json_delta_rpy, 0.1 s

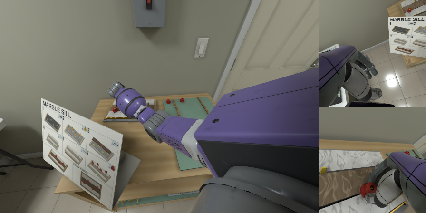R 597 -368 47, 1 1 -100, -5 -100 -1, 17, tips 14 30 124, 24 62 125, 6 61 124, -10 43 56. L 558 293 503, -37 21 -91, -79 44 42, 30, tips 15 -24 125, 23 -69 125, 6 -69 125, -10 -40 66. Base. Head -49 41. Camera 129 -62 534, 50 -56 -66, -75 -66 0

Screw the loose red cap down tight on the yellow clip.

{"right": {"position": {"x": 0.2, "y": 0.4, "z": 0.0}, "rotation": {"roll": 0.0, "pitch": 0.0, "yaw": -3.6}, "grip": 0.02, "index": {"index_x": -0.2, "index_y": 1.2, "index_z": 0.1}, "middle": {"middle_x": 0.1, "middle_y": 0.9, "middle_z": 1.3}}}
